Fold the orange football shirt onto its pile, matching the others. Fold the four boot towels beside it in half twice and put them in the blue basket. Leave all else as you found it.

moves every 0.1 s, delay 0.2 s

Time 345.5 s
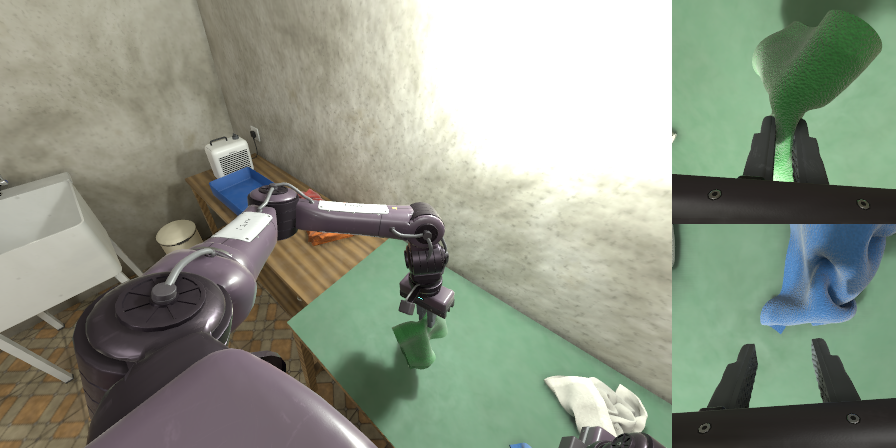C542 R605662259510599510430514430044e543625186 L556648324522596485431526568012e468573341 E545542

B499552499
B499555499
B499558499
B499560499
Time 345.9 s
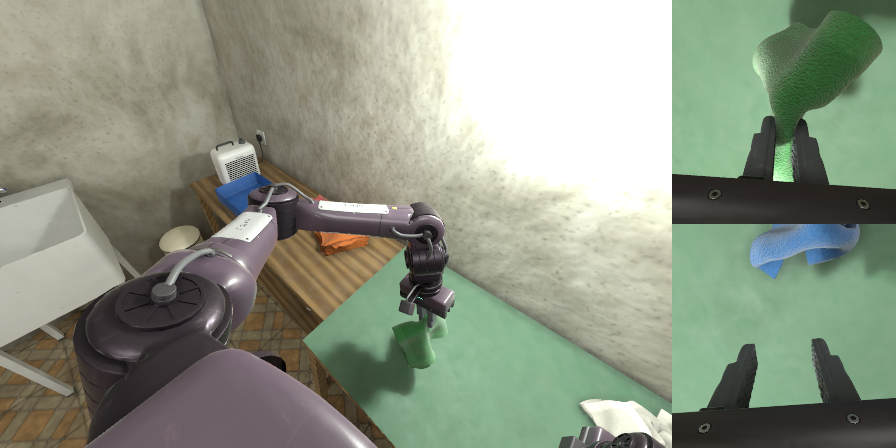C542 R605662259510599509430514430044e545625183 L556648324522596485431526568012e471573339 E545542

B499562498
B499563498
B499565499
B499566499
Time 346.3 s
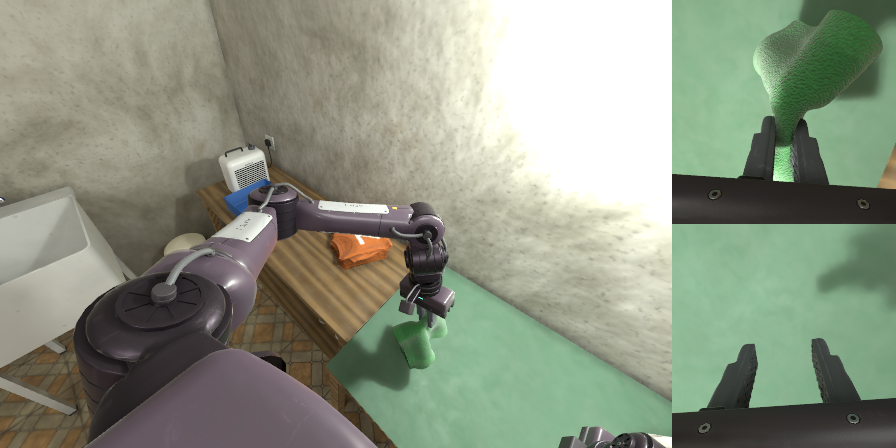C542 R606662259510599509430514430044e543625185 L556648324522596485431526568012e468573341 E545542

B499566499
B499565499
B499564499
B499563498
